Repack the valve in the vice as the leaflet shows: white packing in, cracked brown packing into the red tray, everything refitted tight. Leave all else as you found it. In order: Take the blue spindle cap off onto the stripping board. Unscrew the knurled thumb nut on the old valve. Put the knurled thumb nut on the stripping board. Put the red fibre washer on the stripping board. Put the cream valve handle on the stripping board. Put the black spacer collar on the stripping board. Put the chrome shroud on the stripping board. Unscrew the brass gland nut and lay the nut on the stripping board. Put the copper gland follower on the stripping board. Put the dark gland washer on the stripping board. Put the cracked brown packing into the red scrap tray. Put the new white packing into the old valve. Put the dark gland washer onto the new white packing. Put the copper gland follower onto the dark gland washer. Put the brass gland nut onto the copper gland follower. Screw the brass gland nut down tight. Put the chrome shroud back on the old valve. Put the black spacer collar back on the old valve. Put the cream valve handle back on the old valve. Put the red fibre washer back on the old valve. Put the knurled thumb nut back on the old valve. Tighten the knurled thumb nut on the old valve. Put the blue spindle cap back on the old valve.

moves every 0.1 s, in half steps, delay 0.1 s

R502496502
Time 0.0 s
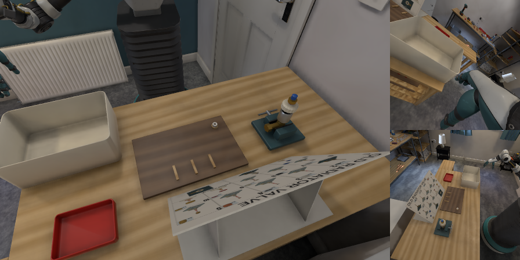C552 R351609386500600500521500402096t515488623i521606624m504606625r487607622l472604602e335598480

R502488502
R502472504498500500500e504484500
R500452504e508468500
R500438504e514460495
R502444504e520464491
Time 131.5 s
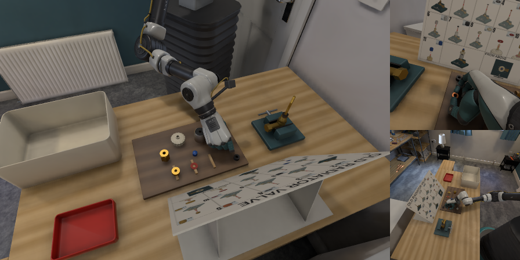C552 R534647348542590505521496402004t518532607i518558609m507545563r490543556l478542551e461610435

hold
R500500502500502500500t499503498i501495497
R500500502500504500500t499500500i500499500
Rt500498500i500502500
R500498504t500495500i499504500
R500486504500502500500t500490500i499511499m500499503r500499502l500499501
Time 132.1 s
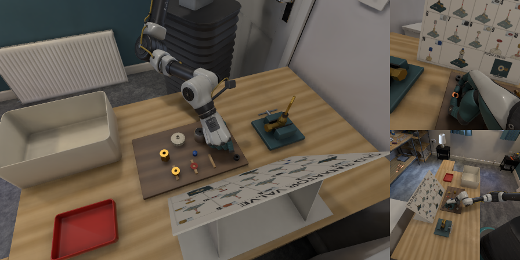C552 R534647347543590505519496402005t518532607i518559609m507545563r490543556l478542551e462610436

R502470504t499490500i499510499m500499506r501497503l501497503
R508448506t499496500i499506499m500500507r500499505l501498505
R522434509t500502500i500501500m500500506r500499504
R547424516i500499500m500500505l500500502
R571422523500498500500m500500504r500500502l500500502
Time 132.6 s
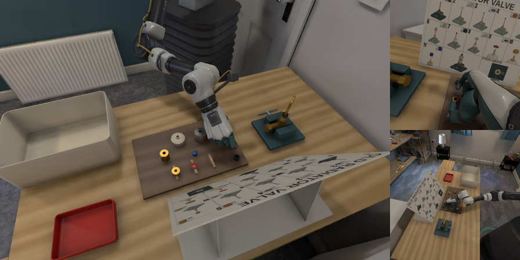C552 R536639348543590504518496402018t517523607i517569608m507544570r490541561l479539555e461608434

R587420529r500500502
R591420531r500500502
R589422533500498502500r500500502l501500502
R589420533r500500502
R589420531500498500500r500500502l500500502
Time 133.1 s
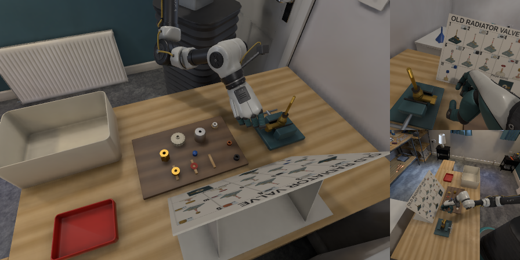C552 R555621354542590505519496402016t518525607i517568608m507544574r490541564l479539558e482613433

R589424531l500500501
R585444531500498500500
R575472527
R549522518
R518566509
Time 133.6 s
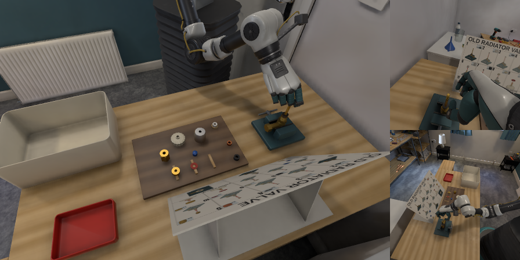C552 R576607361542591505521496402016t518525607i517568608m507544574r490541566l479539560e511610436

R500586504
R498574502
R500554502
R500536502
R500516504
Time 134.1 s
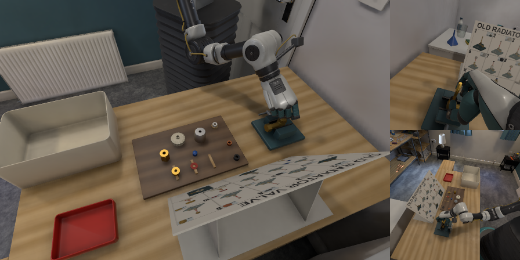C552 R579624362542591506521496402016t518525607i517568608m507544574r490541566l479539560e510615442

hold
R500496502
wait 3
R498500504t500505500i501495500
R498502504
Ri501495500
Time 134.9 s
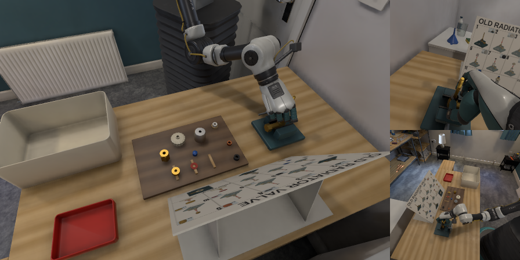C552 R579626362542591505521496402014t518526607i517567608m507544574r490541566l479539560e509616443

R500498502t500502500i500495500
Ri500495500
Rt500497500i501495500
Ri501495500
Rt500502499i500499499
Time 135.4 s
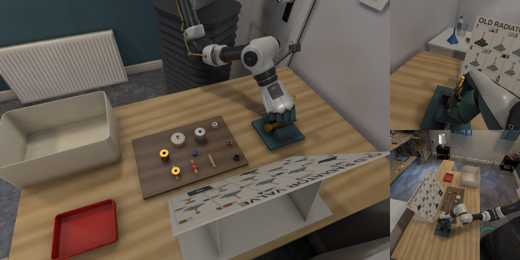C552 R579627362542591505521496402007t518530607i518559608m507544574r490541566l479539560e509616443

Rt500504499i500498498m500500498r500500498l500501498
Ri500499498m500500497r500500497l501500497
Ri500497499m500500497l501500497
Rm500500497r500500497l500500498
R500494502m500500497l500501498
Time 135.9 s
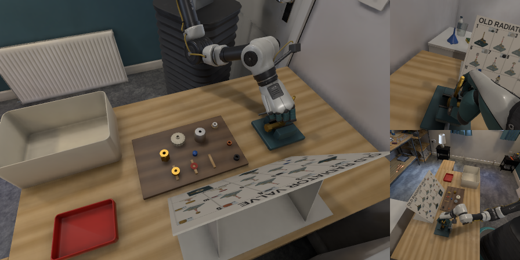C552 R579627362542591505521496402006t518531607i518559608m507544571r490541563l479539557e509616443

R500490502
R500478502
R500464502
R500448502
R500438502
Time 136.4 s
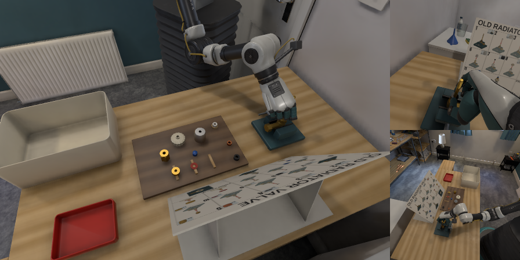C552 R579624362542591505521496402006t518531607i518559608m507544568r490541561l479540555e509615442

R500432502
R500432502
R500432502
R496434502r500501499
R482448493500506500500
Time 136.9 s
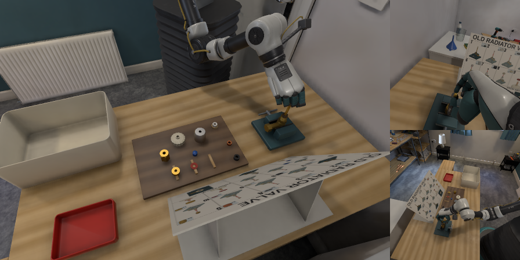C552 R579609362542590505521496402005t518531607i518559608m507544568r490541561l479540555e513611438

R461470483500514500500
R437504470500524500500
R421532463500534500500
R410550459500540500500
R410552459500540500500
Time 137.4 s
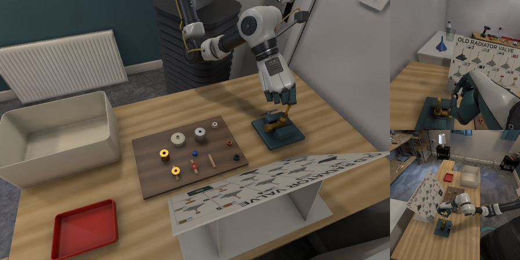C552 R568605356543591499506496400005t518531607i518559608m507544568r490542560l479540555e506610434

R410552457500540500500
R410552457500540500500
R412552457500540500500
R412554457500542502500
R412552457500542502500
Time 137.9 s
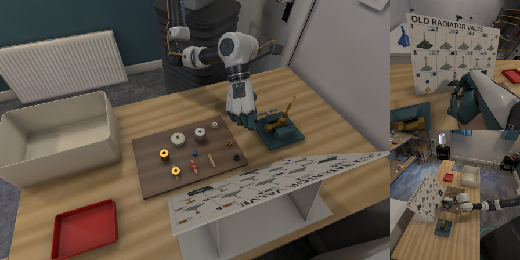C552 R546619344540590485472497404005t518531607i518559608m507544568r490542560l479540555e489613433

R410552459500540502500
R412550459498540500500
R417552461498538500500
R437550470498530500500t499502499i501496498
R457550482500520500500m500500499
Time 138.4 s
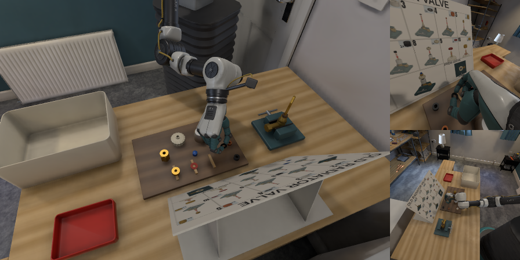C552 R524633333533590473442497419005t518531607i518559608m507544568r490542560l479540555e480612433

R478542493
R492530498
R498514502
hold
hold
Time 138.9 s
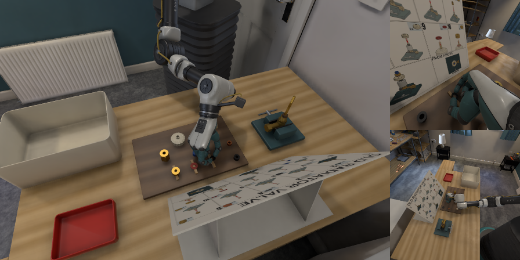C552 R518643330531590470435497424005t518531607i518559609m507544567r490542560l479540555e479613433

hold
R500504502
R498510500
R498512500
R498506500
R500504502
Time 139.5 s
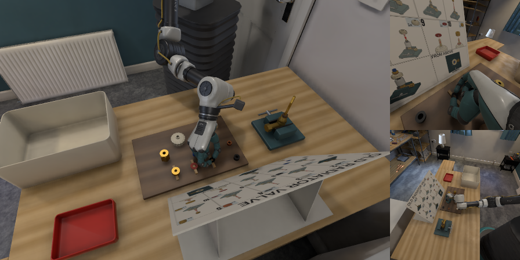C552 R518645330530590470435497424005t518531607i518559609m507544567r490542560l479540555e480613434

R500502502
hold
Rt499502498
Ri501495497m500500499r500500499l500500499
Rt499503498r500500498l500501498
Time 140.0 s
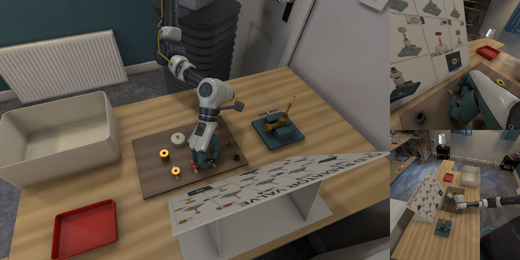C552 R518646330530590470435497424005t518531607i518559608m507544567r490542560l479540555e480613434

Ri501494497m500501498r500501497
R500498504500502500500t499502499i500497499m500500499r500500499
Rt500499500i500499500m500500501r500500502l500499501
R500498502500504500500t500497500i500502500r500500502
R500498502t500495501i500504500r500500501
